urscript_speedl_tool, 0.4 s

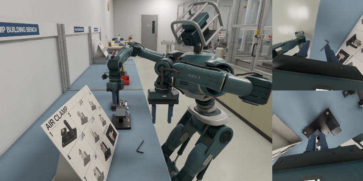R -111 388 1029, 1 100 0, 42 -1 91, 14. L 101 337 694, -1 100 0, -100 -1 -5, 50. Base. Camera 517, 0 30 95, 100 0 0

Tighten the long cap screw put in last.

speedl(in_tool([-0.004, -0.014, 0.000, 0.02, -0.01, -2.05]), a=5) # right
rq_move(223) # right
speedl(in_tool([0.000, 0.000, 0.000, 0.00, 0.00, 0.00]), a=5) # left
rq_move(139) # left
set_base([0.000, 0.000, 0.000])
